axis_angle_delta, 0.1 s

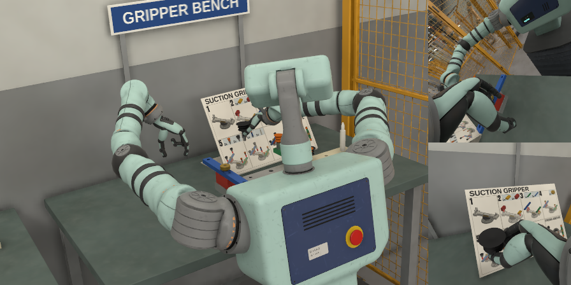R 725 -279 176, 42 59 -69, 81 -59 -1, 12, tips 13 26 104, 17 52 105, 3 50 105. L 570 58 234, 0 0 -100, 51 86 0, 31, tips 13 -9 104, 13 -70 105, 6 -37 62. Base. Camera -849 681 845, 83 -44 -36, -49 -87 -7

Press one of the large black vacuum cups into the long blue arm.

right position: -1.4 5.0 -0.1; rotation: 0.01 0.01 1.00 6.5; gripper: 0.0; thumb: 0.2 2.0 -0.7; index: 0.0 -1.1 -0.4; middle: 0.0 -0.7 -0.3
left position: 0.0 0.0 0.0; thumb: 0.1 0.0 0.0; index: 0.0 0.0 0.0; middle: 0.0 0.0 0.0
